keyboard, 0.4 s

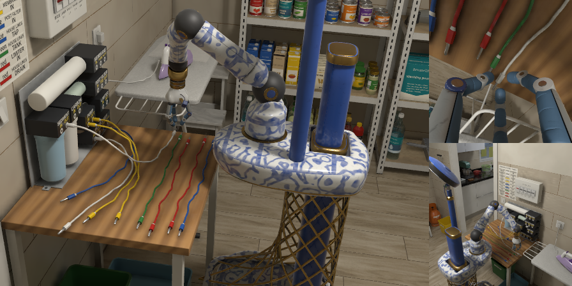R -105 998 1987, -1 100 0, -99 -1 15, 24, tips 0 -20 147, 18 10 146, -17 10 146. Base. Camera 1075, 2 48 88, 100 -4 0

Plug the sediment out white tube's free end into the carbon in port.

> a16 f29 w3
